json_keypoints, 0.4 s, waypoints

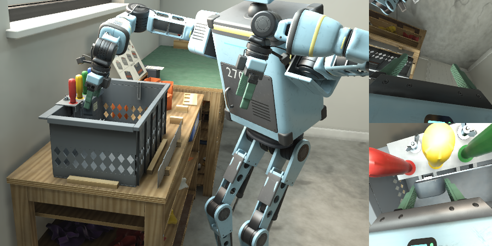R 573 -316 235, 20 -20 -96, -71 -70 1, 68. L 367 249 383, 16 -13 -98, 62 78 0, 110. Base. Camera 1143 991 703, -57 -74 -36, -80 60 5
{"right": {"points": [549.2, -291.4, 350.5, 603.8, -285.2, 235.1, 541.7, -346.9, 235.6]}, "left": {"points": [348.0, 264.2, 500.5, 407.9, 299.8, 383.1, 326.9, 198.1, 383.0]}, "base": [0.0, 0.0, 0.000]}

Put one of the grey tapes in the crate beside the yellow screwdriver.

{"right": {"points": [549.1, -291.4, 350.4, 609.1, -279.8, 235.1, 536.4, -352.2, 235.6]}, "left": {"points": [347.9, 264.3, 500.5, 407.9, 299.9, 383.1, 326.9, 198.2, 382.9]}, "base": [0.1, 0.1, 0.000]}
